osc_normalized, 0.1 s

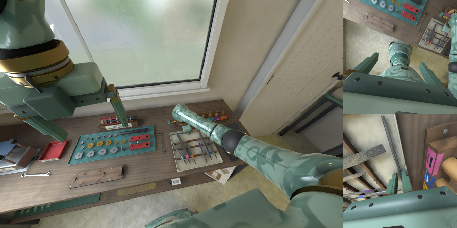R 531 -267 719, -4 -32 -95, 99 -13 0, 13. L 339 86 1156, 1 -1 -100, 0 -100 1, 110. Base. Camera 152 -24 1349, 65 -21 -73, -30 -95 0

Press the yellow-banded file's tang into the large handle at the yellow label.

[0.000, 0.000, 0.000, 0.000, 0.000, 0.000, 1.00, 0.000, 0.000, 0.000, 0.000, 0.000, 0.000, -1.00, 0.000, 0.000, 0.000]
